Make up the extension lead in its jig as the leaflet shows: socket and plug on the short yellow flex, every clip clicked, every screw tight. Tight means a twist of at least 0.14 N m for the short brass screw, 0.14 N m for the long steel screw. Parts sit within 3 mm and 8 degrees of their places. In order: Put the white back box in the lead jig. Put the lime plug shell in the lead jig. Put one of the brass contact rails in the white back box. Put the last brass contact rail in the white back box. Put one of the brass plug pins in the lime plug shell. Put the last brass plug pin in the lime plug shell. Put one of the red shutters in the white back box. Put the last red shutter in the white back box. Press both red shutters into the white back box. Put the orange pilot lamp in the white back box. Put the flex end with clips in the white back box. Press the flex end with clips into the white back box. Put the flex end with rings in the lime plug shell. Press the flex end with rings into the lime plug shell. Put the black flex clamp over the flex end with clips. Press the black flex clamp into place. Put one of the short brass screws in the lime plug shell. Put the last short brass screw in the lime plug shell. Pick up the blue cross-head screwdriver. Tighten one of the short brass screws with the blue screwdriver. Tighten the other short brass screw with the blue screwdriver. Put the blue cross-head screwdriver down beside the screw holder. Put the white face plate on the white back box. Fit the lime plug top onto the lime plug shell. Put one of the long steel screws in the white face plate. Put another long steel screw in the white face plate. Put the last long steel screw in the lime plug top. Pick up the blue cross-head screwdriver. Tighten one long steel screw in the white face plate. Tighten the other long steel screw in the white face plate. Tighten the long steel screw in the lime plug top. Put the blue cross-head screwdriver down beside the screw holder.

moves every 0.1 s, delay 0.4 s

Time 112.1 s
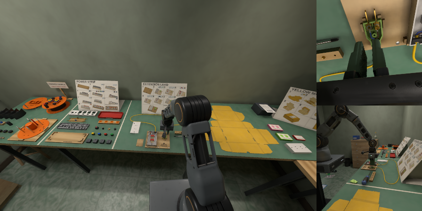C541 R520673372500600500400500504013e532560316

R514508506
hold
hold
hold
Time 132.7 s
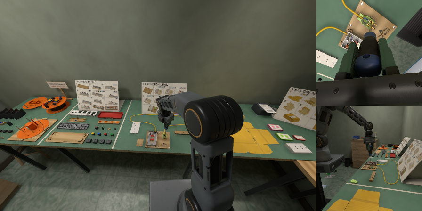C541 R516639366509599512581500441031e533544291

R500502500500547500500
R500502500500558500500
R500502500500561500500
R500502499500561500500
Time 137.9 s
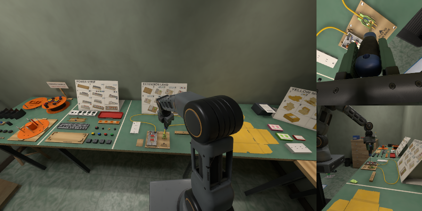C541 R516639366511599512574500433031e533545292

R500504500500547500500
R500503500500558500500
R500502500500561500500
R500502500500561500500
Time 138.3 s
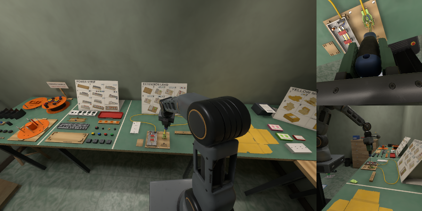C541 R516640366504599516597500477031e534544291

R500502500500561500500
R500502499501561500500
R500502499501561500500
R499502500501561500500
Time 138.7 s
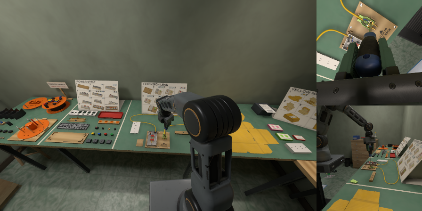C541 R516640366515599507544500410031e531546295

R499502500500561500500
R499502500501561500500
R499502500501561500500
R499502501501561500500
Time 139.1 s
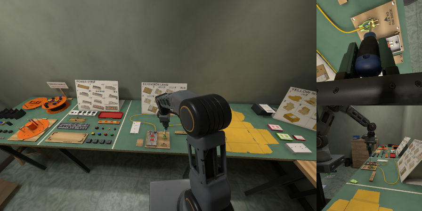C541 R516640366515599495468500405031e531548299

R499502501500562500500
R499502501501561500500
R500502501501561500500
R500502501501561499500
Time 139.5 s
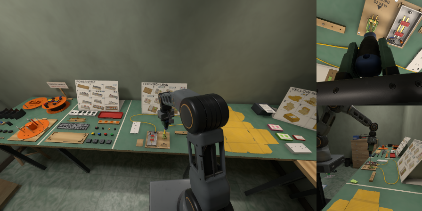C541 R515640366504599484403500477031e533550302

R500502501500561499500
R500502501500561499500
R500502501500561499500
R500503501500561499500
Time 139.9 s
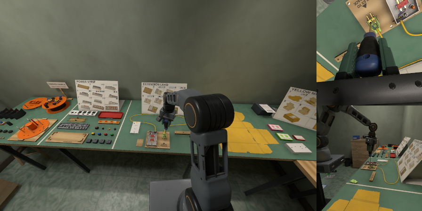C541 R515640366490599487421500562031e535548300

R500503501500557499500
R500502500500537500500
hold
hold
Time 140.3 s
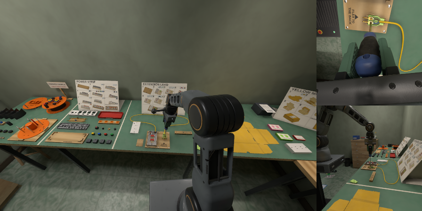C541 R515640366484599500498500600031e536546295

hold
R500499500500495500500
R500496500500486500500
R500495500500468500500
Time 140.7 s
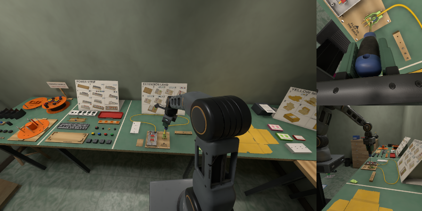C541 R515640366485599507540500591031e537545293

R500497499500451500500
R500499500500443500500
R500500500500441500500
R499500499500441500500
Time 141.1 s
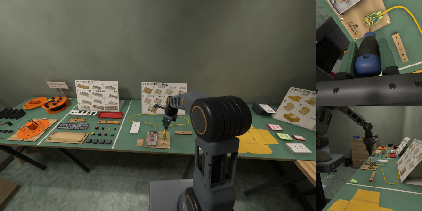C541 R515639366484599504526500597031e537545294

R499500499500442500500
R500500499500442500500
R501500500500441500500
R502499500500441500500
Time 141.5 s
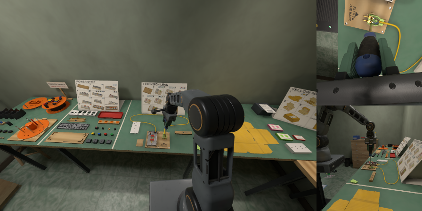C541 R515639366486599493454500589031e536547297

R501500500500442500500
R501500500499442500500
R501500501499441500500
R501500501500441501500
